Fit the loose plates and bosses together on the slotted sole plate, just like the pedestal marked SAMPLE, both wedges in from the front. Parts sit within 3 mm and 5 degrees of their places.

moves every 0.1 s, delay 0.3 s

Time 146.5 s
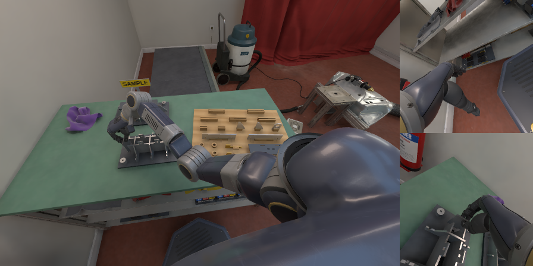C552 R410633347492600498401491486000t515540624i523554626m506554625r490543556l478542551e493605304 L430742215500600500547500412096t515512623i521394624m504394625r487393622l472396602e447617176 E472552

hold
R502499500
R504499499
R506500499499500500500e499501498
R506500500
R504501500
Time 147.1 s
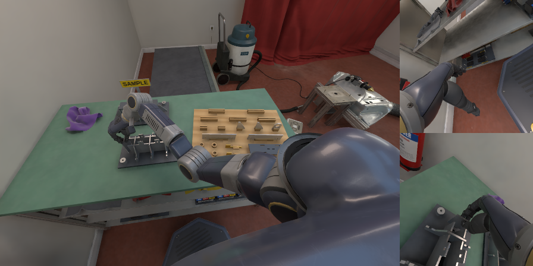C552 R410633347492600498401491486000t515540624i523554626m506554625r490543556l478542551e493605304 L430742215500600500547500412096t515512623i521394624m504394625r487393622l472396602e447617177 E472552

R502503500
R501505499
R501505499
R501504499
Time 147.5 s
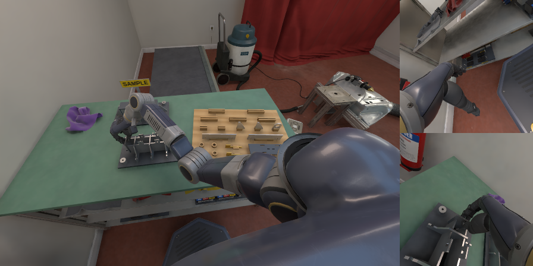C552 R411634347492600497401491486000t515540624i523554626m506554625r490543556l478542551e494606303 L430742215500600500547500412096t515512623i521394624m504394625r487393622l472396602e447617177 E472552

R502505499
R502508499
R501499500500500500500
hold
